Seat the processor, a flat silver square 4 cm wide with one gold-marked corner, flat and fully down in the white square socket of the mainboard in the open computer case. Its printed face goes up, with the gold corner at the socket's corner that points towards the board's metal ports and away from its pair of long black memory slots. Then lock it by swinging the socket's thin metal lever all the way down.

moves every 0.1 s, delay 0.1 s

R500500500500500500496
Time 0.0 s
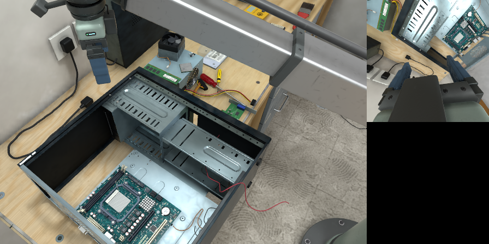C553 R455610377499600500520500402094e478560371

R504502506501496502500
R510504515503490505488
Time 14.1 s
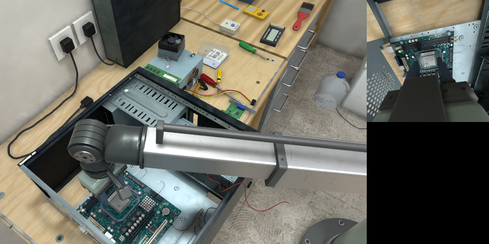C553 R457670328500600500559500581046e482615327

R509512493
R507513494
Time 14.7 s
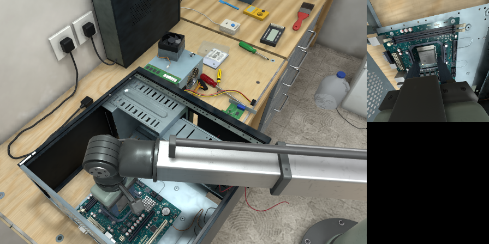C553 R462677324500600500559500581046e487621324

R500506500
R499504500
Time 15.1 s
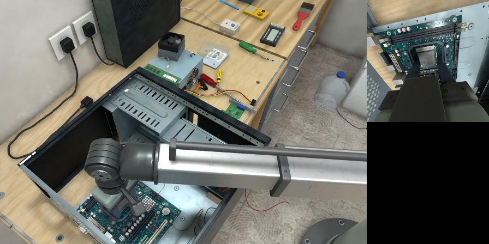C553 R462679324500600500559500581046e487623323

R499489500
R499474500500500501509
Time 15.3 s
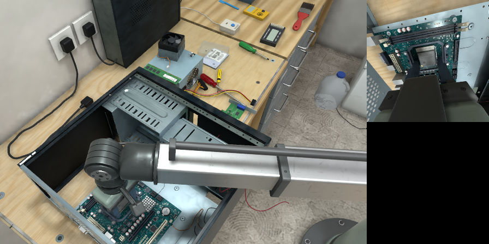C553 R462679324500600500559500581046e487623323

R499458501500500506500
R498450502501500513527
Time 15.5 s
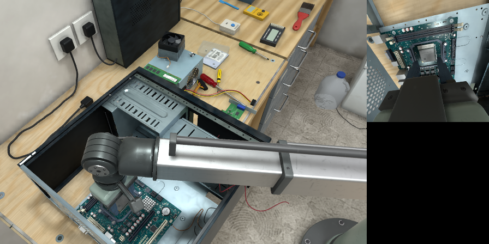C553 R462673324499600500559501581046e487619323

R497445503501500521500
R496447503501500526531
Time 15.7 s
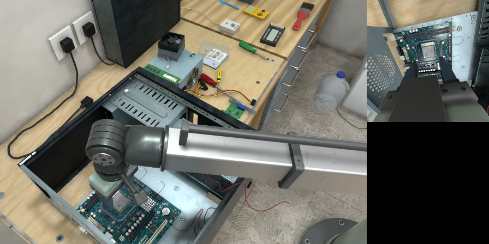C553 R461661325488599501559507581061e491610323

R496451503501500527500
R496456502502500525520
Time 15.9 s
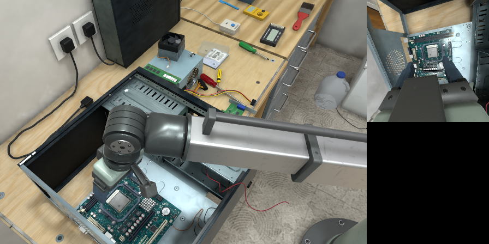C553 R460650325469595501556518581079e500601324

R496466502502500519500
R497477502501500513500
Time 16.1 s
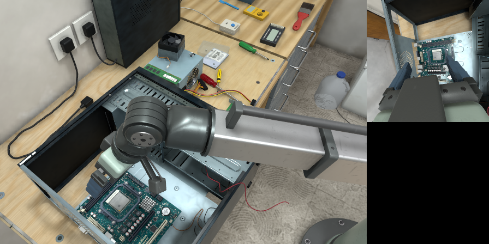C553 R460642326453588503553525581094e509596323

R498487501500500508500
hold
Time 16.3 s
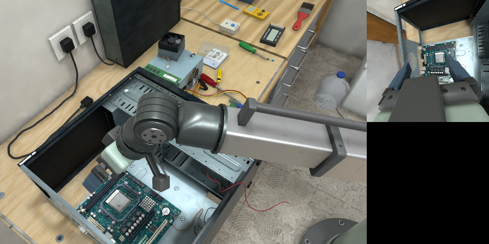C553 R459637326447584503551529581094e513594323

R500500500
hold
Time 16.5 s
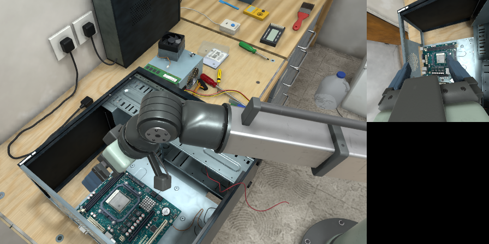C553 R459637326445584503550530581094e515594323

hold
hold
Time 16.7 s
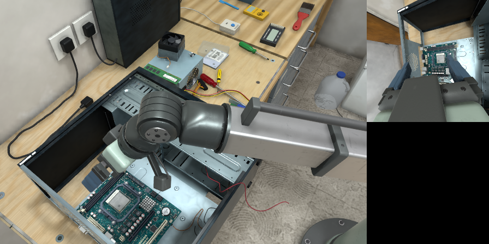C553 R459637326445584503550530581094e515594323

hold
hold
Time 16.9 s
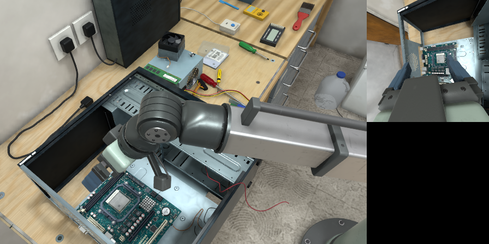C553 R459637326445584503550530581094e515594323

hold
hold
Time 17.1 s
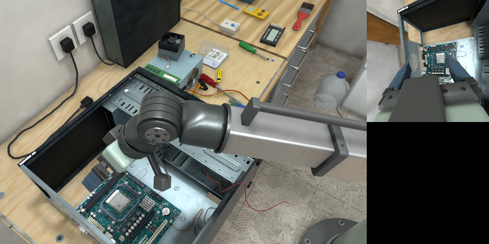C553 R459637326445584503550530581094e515594323

hold
hold
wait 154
done
